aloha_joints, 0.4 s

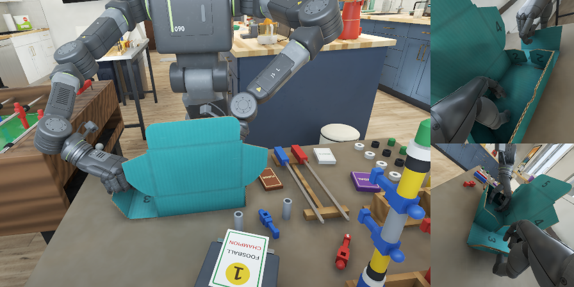R joints 64 20 -82 38 133 -58 -96, 575 -95 37, 7 25 -96, 7 96 26, 17, tips 17 24 106, 17 68 106, 6 44 73, -10 40 65, -22 39 59. L joints 81 33 -122 87 34 -24 81, 518 112 17, -3 -15 -99, -94 35 -3, 33, tips 15 -27 123, 23 -70 125, 6 -79 124, -10 -40 64, -21 -39 57. Torso joints 330. Base. Camera 1056 201 450, -87 -12 -48, -11 99 -5
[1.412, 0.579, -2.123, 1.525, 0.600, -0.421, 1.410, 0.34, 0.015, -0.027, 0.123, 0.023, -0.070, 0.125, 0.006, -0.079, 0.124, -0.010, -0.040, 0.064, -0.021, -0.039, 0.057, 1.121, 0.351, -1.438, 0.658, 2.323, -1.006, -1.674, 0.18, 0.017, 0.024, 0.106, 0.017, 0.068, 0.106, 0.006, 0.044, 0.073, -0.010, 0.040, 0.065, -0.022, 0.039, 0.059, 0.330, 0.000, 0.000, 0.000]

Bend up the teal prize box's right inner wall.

[1.406, 0.570, -2.140, 1.512, 0.622, -0.409, 1.404, 0.32, 0.015, -0.025, 0.124, 0.024, -0.071, 0.125, 0.006, -0.073, 0.124, -0.010, -0.040, 0.060, -0.020, -0.039, 0.054, 1.124, 0.327, -1.427, 0.590, 2.325, -1.071, -1.728, 0.00, 0.018, 0.038, 0.102, 0.019, 0.057, 0.102, 0.007, 0.044, 0.068, -0.010, 0.041, 0.061, -0.020, 0.040, 0.055, 0.330, 0.000, 0.000, -0.001]
